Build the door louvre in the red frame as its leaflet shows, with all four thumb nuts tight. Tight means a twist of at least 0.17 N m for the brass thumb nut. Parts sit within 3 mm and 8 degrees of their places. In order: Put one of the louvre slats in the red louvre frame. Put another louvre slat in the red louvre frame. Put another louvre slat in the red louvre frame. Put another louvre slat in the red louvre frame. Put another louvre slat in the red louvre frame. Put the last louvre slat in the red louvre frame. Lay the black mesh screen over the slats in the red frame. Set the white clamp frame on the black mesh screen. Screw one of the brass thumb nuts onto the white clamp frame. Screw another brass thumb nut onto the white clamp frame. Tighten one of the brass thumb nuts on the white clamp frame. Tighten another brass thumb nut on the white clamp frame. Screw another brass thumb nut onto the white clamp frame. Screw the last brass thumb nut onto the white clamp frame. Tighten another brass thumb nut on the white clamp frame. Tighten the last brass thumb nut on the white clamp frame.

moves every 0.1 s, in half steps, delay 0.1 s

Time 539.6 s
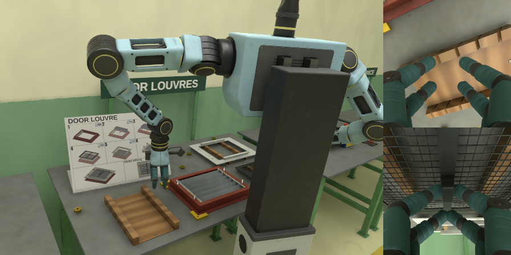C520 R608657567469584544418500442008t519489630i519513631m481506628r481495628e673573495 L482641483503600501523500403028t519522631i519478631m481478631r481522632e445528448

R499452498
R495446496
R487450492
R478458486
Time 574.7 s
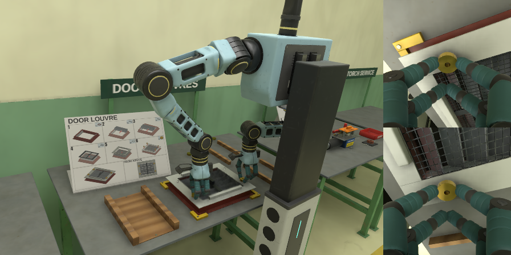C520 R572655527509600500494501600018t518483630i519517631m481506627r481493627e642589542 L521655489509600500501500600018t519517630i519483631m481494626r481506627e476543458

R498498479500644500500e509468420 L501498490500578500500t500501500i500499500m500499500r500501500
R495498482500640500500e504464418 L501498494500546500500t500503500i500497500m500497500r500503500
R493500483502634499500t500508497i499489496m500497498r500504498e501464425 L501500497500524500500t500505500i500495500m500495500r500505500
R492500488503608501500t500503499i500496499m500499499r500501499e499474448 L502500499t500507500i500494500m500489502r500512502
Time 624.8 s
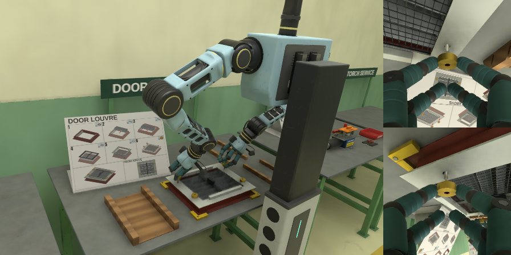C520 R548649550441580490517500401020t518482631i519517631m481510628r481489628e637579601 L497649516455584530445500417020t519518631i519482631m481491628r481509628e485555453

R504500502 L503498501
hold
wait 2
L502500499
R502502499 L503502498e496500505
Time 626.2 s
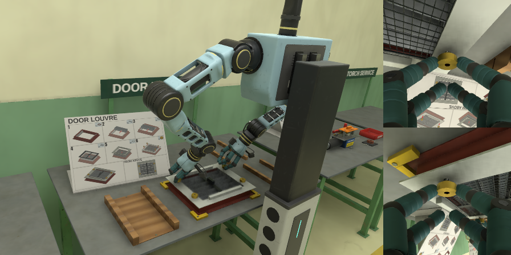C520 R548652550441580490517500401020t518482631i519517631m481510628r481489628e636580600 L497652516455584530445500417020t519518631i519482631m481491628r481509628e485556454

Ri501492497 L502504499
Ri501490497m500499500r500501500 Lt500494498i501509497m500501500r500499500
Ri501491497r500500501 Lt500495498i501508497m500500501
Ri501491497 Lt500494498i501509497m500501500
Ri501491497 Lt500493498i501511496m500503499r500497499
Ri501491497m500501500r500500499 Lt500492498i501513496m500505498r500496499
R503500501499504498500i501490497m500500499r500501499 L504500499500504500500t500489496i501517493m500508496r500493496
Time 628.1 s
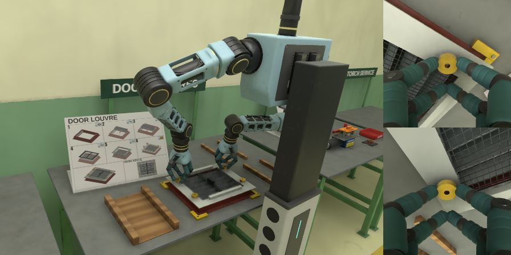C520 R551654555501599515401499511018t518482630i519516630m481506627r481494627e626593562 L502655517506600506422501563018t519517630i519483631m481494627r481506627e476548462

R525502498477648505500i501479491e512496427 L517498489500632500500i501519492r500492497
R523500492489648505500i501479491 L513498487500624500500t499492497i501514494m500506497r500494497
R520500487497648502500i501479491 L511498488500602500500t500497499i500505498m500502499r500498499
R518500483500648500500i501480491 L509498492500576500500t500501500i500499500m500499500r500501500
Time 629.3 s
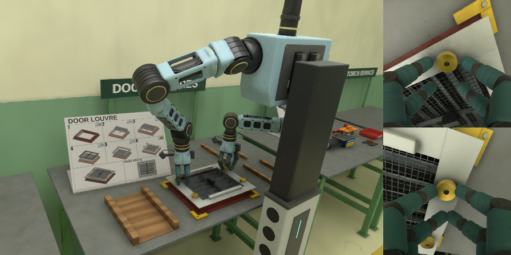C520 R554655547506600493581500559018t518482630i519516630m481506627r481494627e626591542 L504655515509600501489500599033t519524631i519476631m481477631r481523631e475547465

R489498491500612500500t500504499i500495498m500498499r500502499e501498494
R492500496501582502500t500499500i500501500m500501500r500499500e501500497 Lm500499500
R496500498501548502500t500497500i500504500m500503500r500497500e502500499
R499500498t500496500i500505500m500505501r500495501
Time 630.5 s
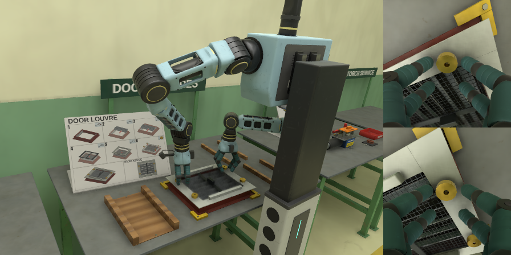C520 R552655547502600492597500525033t518475631i519524631m481524631r481476631e627591543 L503655515509600502479500598032t519524631i519476631m481476631r481524631e475547464

R503498519500392500500e490514572 L484498501498380501500
R504498517500374500500e486512581 L487498502498358501500
R504500514498366501500e486508584 L491498504500350500500
R506500508497362499500e485504579 L492500503500346500500
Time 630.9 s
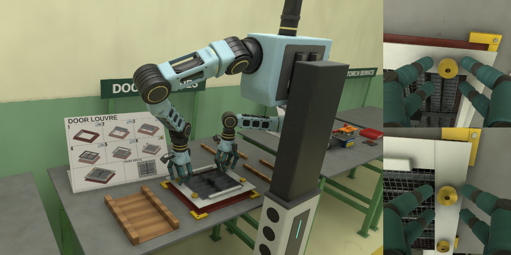C520 R552654550507600496557500582033t518475631i519524631m481524631r481476631e625593554 L500654515505600506415501553033t519524631i519476631m481476631r481524631e476547462

R506502508497360499500 L494500502501344502500
R504500507500360500500 L494500499501342502500
R503500508500362500500 L496498498500342500500
R503500508500362500500 L496498498500344500500
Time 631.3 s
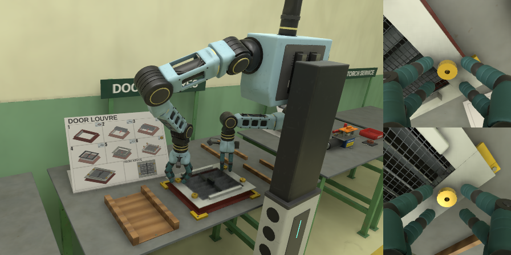C520 R552655551508600502484499599033t518475631i519524631m481524631r481476631e623593566 L499655515498600508404500471033t519524631i519476631m481476631r481524631e477548460

R500500507499362498500e479488569 L497498495500344500500
R499500506499360498500 L497500495498344501500
R499500506499360498500 L498500494500342500500
R498500504497360499500 L500500493500342500500
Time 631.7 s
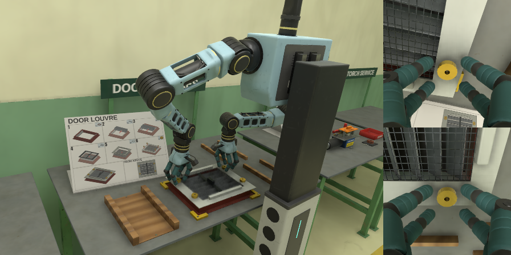C520 R552655552506600507427499568033t518475631i519524631m481524631r481476631e620591576 L498655515494600504449500414033t519524631i519476631m481476631r481524631e479551459

R498500504497362499500 L502498492501344502500
R497500502498362501500e474474563 L502498492499344503500e506514501
R496500501500362500500 L504498492498344501500
R496500501500362500500 L506498494498344501500
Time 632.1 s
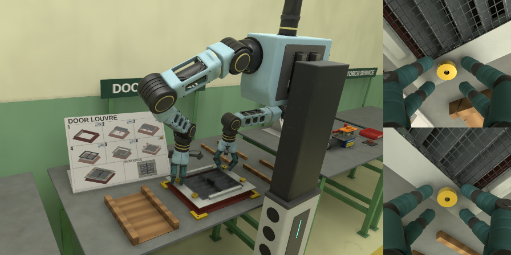C520 R551655552499600509401500489033t518475631i519524631m481524631r481476631e616587586 L498654513493600496541500409033t519524631i519476631m481476631r481524631e480553459

R494500499499360498500 L507498493500344500500
R496498498499360498500 L507498493498344501500
R497498495500360500500 L510500493498344501500
R494500494500362500500e462460547 L512500492498344501500
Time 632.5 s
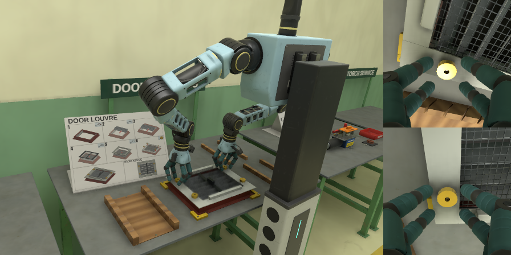C520 R550655552494600506429500430033t518475631i519524631m481524631r481476631e612582594 L498654512497600492592499460033t519524631i519476631m481476631r481524631e482555458

R489502495500362500500 L515500490501344502500
R486502493500364500500 L518500488501346502500
R486500490499372498500t500505500i500494500m500495500r500505500 L521500491501356502500t500495500i500505500m500505500r500496500e507494486
R491500489499396498500t500510500 L518500495498382501500
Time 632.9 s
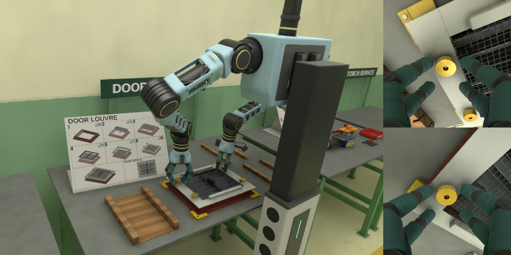C520 R547655550492600500502500400028t518478631i519522631m481522631r481478631e605576600 L501655511504600493587500549028t519522631i519478631m481478631r481523631e483555455

R496498491500422500500t500504500i500494500m500495500r500505500 L514500500498414501500t500495500r500496500
R501500494500454500500t501500500i500495500m500495500r500505500 L510500501500448500500t500495500i500505500m500504500r500496500
R502498496i500499500m500495500r500505500 L506498501500474500500t500498500i500505500m500504500r500496500
Rt500507498i500491496m500493497r500508497 Lt499500500i500499500m500504500r500496500
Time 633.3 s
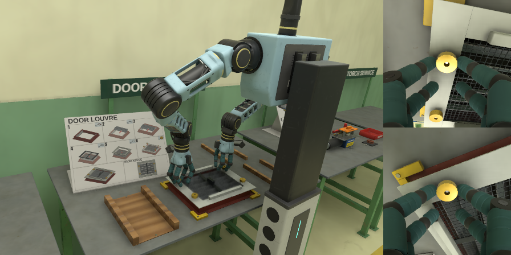C520 R547655549492600498529500404022t519480631i519519632m481517631r481484631e602573601 L502655511506600494569500573022t519519632i519481632m481483631r481518631e484555455

Rt500512496i500483493m500486494r500514494 Lt500496498i500505498m500503499r500497499
Lt500489496i500513495m500511496r500489496
Rt500511496i500483493m500491496r500509496 Lt500484494i500521491m500518492r500482492
R503498501500504500500i500482493m500495498 L502498499500504500500t500484494i500522491m500518492r500482492
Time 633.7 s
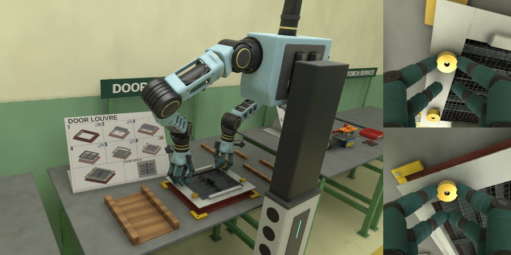C520 R547655550492600498529500404018t519483630i519517631m481507627r481494627e602573601 L502655511507600494568500573018t519517631i519482630m481494627r481507627e484555455

R502498503500520500500t500511496 L501498497500524500500i500522491m500511495r500489495
R502498506500544500500r500505498 L497498495500550500500t500486495i500521492m500507497r500493497
R502498511500576500500m500495498 L491498494501588502500t500487495i500519492m500506497r500494497
R503498515500604500500t500512496i500481492 L486498493501620502500i500518493m500505498r500495498
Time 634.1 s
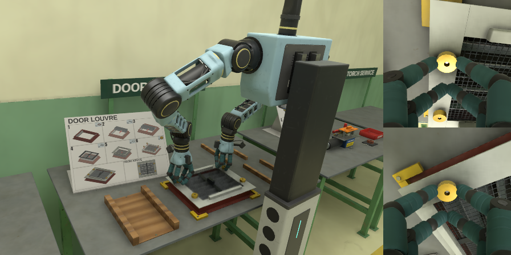C520 R547655551492600500504500400018t519483630i519517631m481506627r481494627e603574600 L501655510505600492587500550018t519517631i519482631m481494627r481506627e483554455

R504498517500622500500i500480492m500494498r500506498 L482498495500642500500t500488496i500517494m500504499r500496499
R508500519500630500500t500513496i500479491m500493497r500508497 L482498498500652500500t500489496i500516494m500503499r500497499
R511498517500632500500r500507497 L481498503500656500500r500497499
R514498514501634502500i500480492m500494497r500506497e534532468 L481498508502656499500t500490497i500515495m500502499r500498499
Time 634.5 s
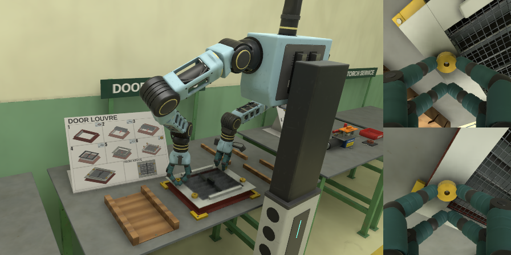C520 R547655553494600504446500416018t519483631i519517631m481506627r481494627e609580596 L498655509499600491598500482019t519516631i519482631m481494627r481507627e482553456

R518498512501634502500t500512496i500482493m500495498r500505498 L483498511500656500500t500491497i500514495
R519498511501634502500t500511496i500483493m500496498r500503498 L487498516500656500500m500501499r500499499
R522500507500634500500t500510497i500484494m500497499r500502499 L491500518500656500500i500513495
R522500504502636499500i500485494m500498499r500502499 L494498521500656500500m500500499r500499500
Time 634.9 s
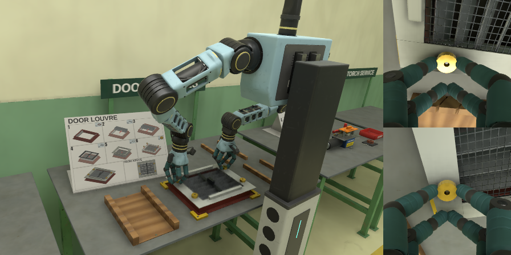C520 R550655555498600508402500482018t519483631i519517631m481507627r481494627e615585590 L495655512492600496542500409019t519517631i519482631m481493627r481507627e481552458

R522498500502636499500t500509497i500486495m500499499r500502499 L498498523500658500500
R522498497502636499500r500501499e528526448 L504498524500658500500m500501499e487490513
R520498494500634500500i500487495m500499500 L510498522500658500500i500515495m500502499r500498499
R519498490500634500500t500509497 L514498522500656500500
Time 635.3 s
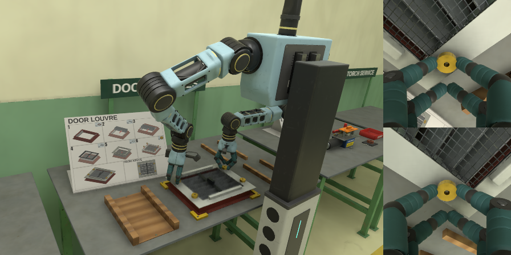C520 R553655554505600506415501553019t519483631i519517631m481507627r481493627e620589582 L495655516492600503459500409019t519517631i519482631m481493627r481507627e479551459

R517498486501634502500i499486495 L519498518499656498500
R514498486503634501500 L522498514499656498500
R512498482502634499500e521514433 L525498509499656498500
R509498482502634499500e518510433 L527498504502656499500
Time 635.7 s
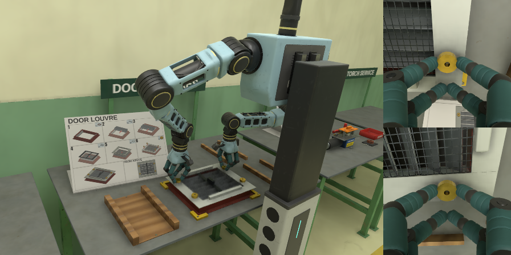C520 R555655552508600502472501596019t519482631i519517631m481507628r481493627e624592571 L498655518497600507404500470019t519517631i519482631m481493627r481507627e478550461

R505500482500634500500 L526498500502656499500
R502498482501634502500 L526498495502656499500
R498498482503634501500 L525498491500656500500
R495498482502634499500e509498422 L523498487500656500500
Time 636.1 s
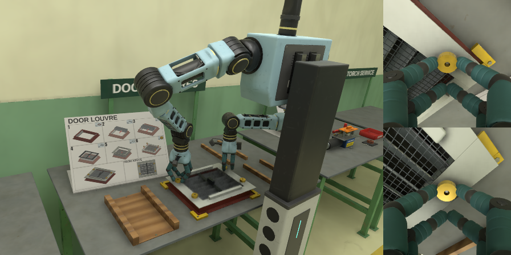C520 R555655549508600496543501590019t518482631i519517631m481507628r481493627e627593560 L501655518504600507415500552019t519517631i519483631m481493627r481507627e476549462

R492498484502632499500e504494426 L519498482500654500500
R491498487500624500500t500507498i499490497r500501500 L517498482500644500500t500492498i501510497m500502500
R492498491500602500500t500502499i500497499m500499500 L511498483500618500500t500497499i500503499m500501500r500499500
R496500493502574499500t500499500i500501500m500501500r500499500 L508498487500588500500t500501500i500499500m500499500r500501500
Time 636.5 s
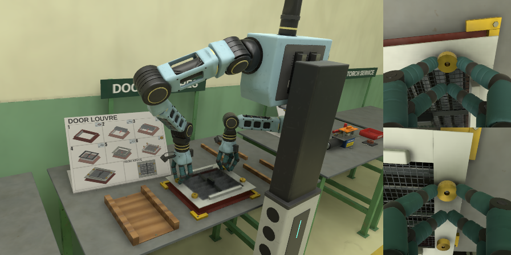C520 R553655547504600491589500546020t518482631i519518632m481507628r481493627e627592549 L503655515508600503472500596020t519518631i519482631m481493627r481507627e475548464

R498500497503544501500t500497500i500503500m500503500r500497500 L504498492500552500500t500503500i500497500m500497500r500503500
Rt500495500i500505500m500506500r500495500 Lt500505500i500495500m500495500r500505500
Rt500493500i500507499m500512502r500488502 L502500499500510500500t500506499i500493499m500488502r500512502
Rt500496500i500505500m500512503r500488503 Li500496500m500488503r500513503
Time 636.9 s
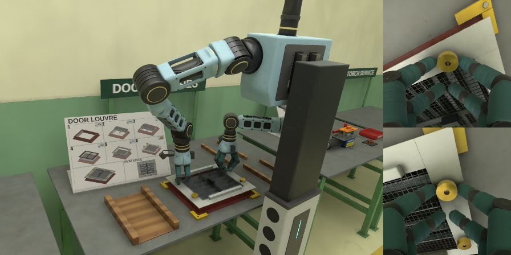C520 R553655547503600492594500534032t518475631i519524631m481515629r481485628e627591545 L504655514509600501489500599032t519524631i519476631m481485628r481515628e475547464

Rt500499500i500502500m500510503r500489503 Lt500501500m500489503r500511503
R502498499500500500500m500507502r500493502 Lr500507502
R502498499500498500500 L503498501500496500500m500496501
R503498505500480500500 L497498502498476501500
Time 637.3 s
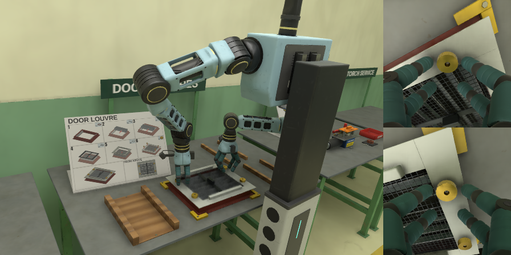C520 R552655547503600492594500534033t518475631i519525631m481523631r481477631e627591545 L504655514509600501489500599033t519525631i519475631m481477631r481523631e475547464

R502498511500456500500 L492496503498448501500
R501498516500424500500r500499500e490508554 L485496503498410501500m500499500r500501500
R499498517500396500500e486510569 L484496501500378500500
R501498516498378501500e484508578 L487498502500356500500
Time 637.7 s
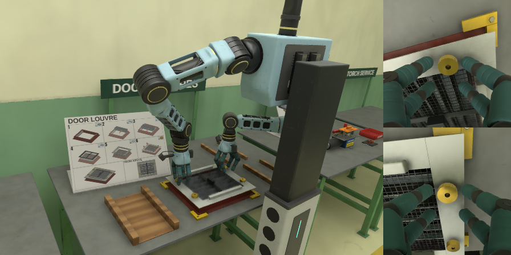C520 R552655549506600495572500569033t518475631i519525631m481524631r481476631e626592552 L501655515507600504443501582033t519524631i519475631m481476631r481524631e476547463

R503498512498368501500e485504575 L491498504500346500500
R507500510499366498500e484500573 L492498503500342500500
R506500508500366500500e483496572 L494498502500340500500
R504500507499366498500e482494570 L496500501501340502500
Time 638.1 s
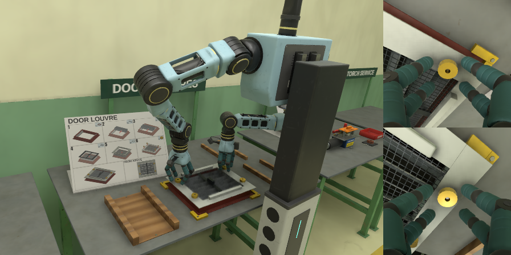C520 R552655550508600499517499599033t518475631i519525631m481524631r481476631e623593563 L500654516503600508402501522033t519524631i519475631m481476631r481524631e477547460

R503500508499366498500 L494500499498340501500
R500500507497366499500 L496500498498340501500
R499500506497366499500 L497498495500340500500
R499498506498366501500 L498498494501340502500e506512501
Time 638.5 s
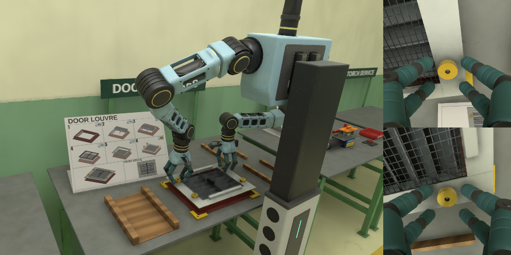C520 R552655552507600505439500579033t518475631i519525631m481524631r481476631e620591573 L498655515495600505427500431033t519524631i519475631m481476631r481524631e478550459

R498498504500366500500 L498498494501340502500
R498498504500366500500 L500498493499340503500
R497500502500366500500e473476561 L502498492500340500500
R496500501499364498500 L503498491500340500500
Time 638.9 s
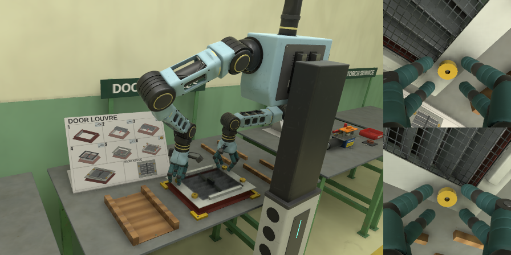C520 R551655552502600508404500527033t518475631i519525631m481524631r481476631e617588582 L498654514492600500494500400033t519524631i519475631m481476631r481524631e479552459

R496500501499364498500 L504500492500342500500
R497500499499366498500 L507500493498342501500
R496500498500366500500 L507498493498342501500
R498500497500366500500 L508498494498340501500
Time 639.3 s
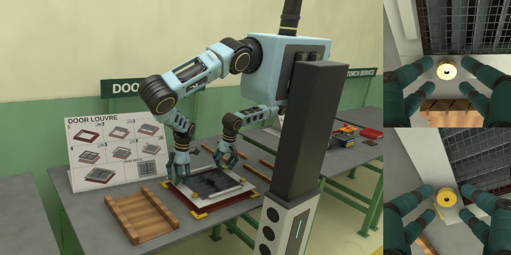C520 R550655552496600508415500447033t518475631i519525631m481524631r481476631e613584591 L498654513496600493579499439033t519524631i519475631m481476631r481524631e481554459

R497500495500366500500 L509498496498340501500
R494500494499366498500e461460545 L513500494501340502500
R489500495499366498500e456456541 L515500490499342503500e506498487
R487500494499368498500 L519500490498344501500
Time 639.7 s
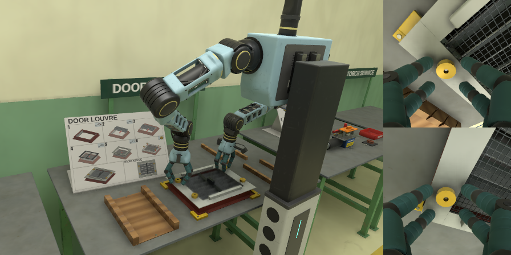C520 R548655551492600503472500404033t518475631i519525631m481524631r481476631e608578598 L500655512502600492598500521033t519524631i519475631m481476631r481524631e483555457

R486500490500376500500t500505500i500494500m500494500r500505500 L522500493500354500500t500495500i500505500m500504500r500495500
R491500489500398500500 L519500497500380500500
R498500489500426500500t500505500i500494500m500494500 L514500500500412500500t500495500i500505500m500504500r500495500
R501498494498456501500t500505500i500494500m500495500r500504500 L510500501500446500500t500495500i500505500m500504500r500495500
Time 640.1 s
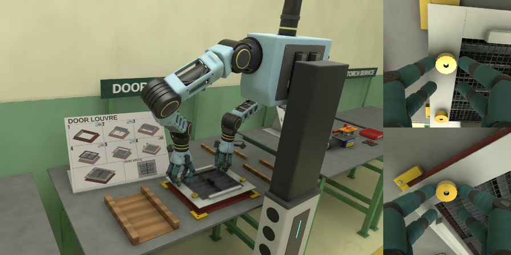C520 R547655549492600498525500403023t518480631i519519632m481518631r481480631e602573601 L502655511507600494566500575024t519519631i519480631m481480631r481520631e484555455

Rt500501500r500504500 Lt500496500i500501500m500504500r500495500
Rt500502499i500497499m500498499r500501500 Lt500500499m500504500
R502500499500498500500t500507497i500489495m500491496r500508497 Lt500496499i500506498m500503499r500497499
Rt500513495i500481492m500484493r500515494 Lt500491497i500515495m500510496r500490496
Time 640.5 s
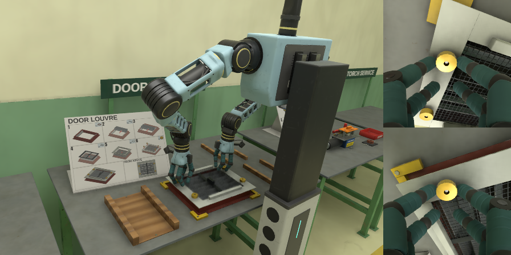C520 R547655549492600497531500405020t518481631i519518631m481512629r481486630e601572602 L503655511507600495560500580021t519518631i519481631m481484630r481515630e484555454

Rt500515494i500477489m500481491r500519491 Lt500485495i500522491m500517493r500483492
R503498501500502500500i500477489 L502498499498504501500t500484493i500523490m500517492r500482491
R502498503500520500500t500515495i500477490r500510496 L501498497500524500500t500485494i500522491m500511495r500489495
R502498506500544500500m500491496r500509496 L497498495500552500500t500487495i500520492m500506497r500494497
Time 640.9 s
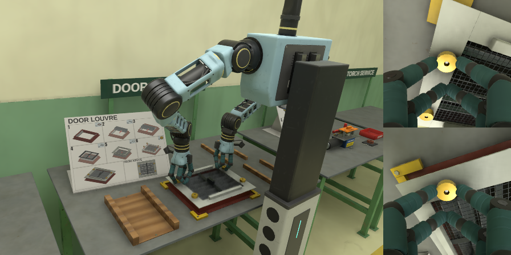C520 R547655549492600497529500404018t518482630i519517631m481505626r481493627e601573601 L503655511507600494562500578018t519516631i519482631m481494627r481505626e484555454

R502498511500578500500 L492498491501590502500i500519493m500505498r500495498
R503498515500606500500 L486498490501622502500t500488496i500518493m500504498
R504498517500624500500t500513495i500479491m500493496r500507496 L483498492500644500500m500504499r500496499
R509498518500634500500t500512496i500480492m500494497r500506497 L481498496500654500500t500489497i500517494m500503499
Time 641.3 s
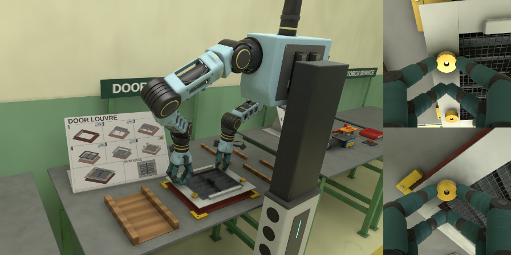C520 R547655552492600502472500404019t518482631i519517631m481505627r481493627e606577599 L500655510502600492597500522019t519516631i519482631m481493627r481506627e483554455

R511498517500636500500i500481493m500495498r500505498e535534470 L479498502500658500500r500497499
R514498514500638500500t500511496i500482493e534532468 L480498506500660500500t500490497i500516494m500502499r500498499
R518498512502638499500r500505498 L482498509500660500500t500491497i500514495m500501500r500499500
R520498508502638499500i500483493m500496498r500504498 L486498514500660500500t500492497i500513496m500499500r500501500
